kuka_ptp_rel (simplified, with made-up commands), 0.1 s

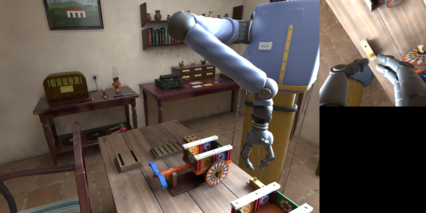R joints 96 12 -128 117 -53 -17 -104, 576 28 112, 11 5 -99, 40 -92 0, 20, tips 0 -22 177, 15 21 179, -15 20 178. Torso joints 914. Base. Camera 1398 92 676, -76 -54 -34, -57 82 -4

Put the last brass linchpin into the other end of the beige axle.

PTP_REL {A1 -0.73, A2 0.16, A3 0.08, A4 -0.18, A5 0.19, A6 -0.92, A7 -1.84}
GRIP(20.4)
SET_torso({t1 -1.3})
